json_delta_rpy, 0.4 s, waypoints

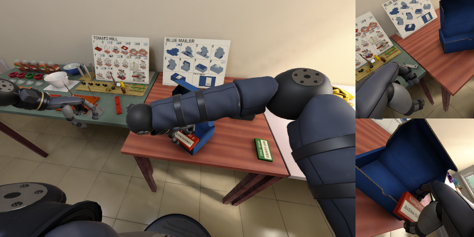R 412 83 120, 4 -23 -97, 89 -43 13, 50, tips 15 13 124, 24 78 125, 7 78 125, -10 41 59, -21 40 53. L 363 453 142, -5 -31 -95, -99 16 0, 35, tips 15 -22 124, 23 -71 125, 6 -72 125, -10 -40 66, -21 -39 59. Base. Camera 127 22 522, 66 19 -73, 28 -96 0

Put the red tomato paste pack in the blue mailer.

{"right": {"position": {"x": 79.7, "y": 25.1, "z": -21.9}, "rotation": {"roll": 1.0, "pitch": 0.4, "yaw": -3.2}, "grip": 0.37, "thumb": {"thumb_x": -1.0, "thumb_y": 7.0, "thumb_z": -1.0}, "index": {"index_x": -0.4, "index_y": -2.7, "index_z": -0.5}, "middle": {"middle_x": -0.1, "middle_y": -3.5, "middle_z": -0.6}, "ring": {"ring_x": -1.0, "ring_y": 1.0, "ring_z": -1.0}, "little": {"little_x": 0.3, "little_y": 0.0, "little_z": -0.1}}, "left": {"position": {"x": -0.1, "y": 0.2, "z": 0.0}, "rotation": {"roll": -0.1, "pitch": 0.0, "yaw": 0.0}, "thumb": {"thumb_x": -0.1, "thumb_y": 0.4, "thumb_z": 0.0}, "middle": {"middle_x": 0.0, "middle_y": 0.6, "middle_z": -0.4}, "ring": {"ring_x": 0.0, "ring_y": 0.1, "ring_z": -0.2}, "little": {"little_x": 0.8, "little_y": 0.8, "little_z": -0.6}}, "base": {"forward": -0.1, "left": 0.0, "turn_left": 0.0}}
